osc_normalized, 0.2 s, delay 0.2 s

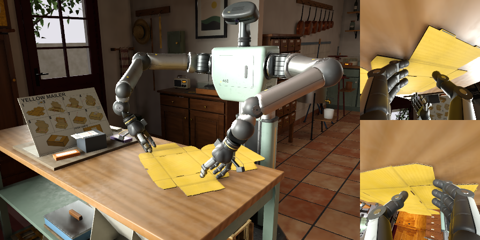R 529 -221 35, -27 47 -84, -68 -71 -18, 50, tips 0 -35 145, 23 35 146, 0 33 147, -23 33 147. L 573 160 33, 4 -55 -83, 98 -13 14, 50, tips 0 35 145, 23 -31 146, 0 -33 146, -23 -33 146. Base. Camera 1419 765 510, -72 -64 -25, -66 75 -3

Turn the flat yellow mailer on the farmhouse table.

[0.075, 0.072, 0.003, 0.017, -0.030, 0.010, 0.22, 0.000, 0.000, 0.000, 0.000, -0.006, 0.000, 0.000, 0.000, 0.000, 0.000, 0.000, 0.000, -0.209, 0.023, -0.004, 0.009, 0.025, -0.070, 0.20, 0.000, 0.000, 0.000, 0.000, 0.000, 0.000, 0.000, 0.000, 0.000, 0.000, 0.000, 0.000, 0.000, 0.000, 0.000]
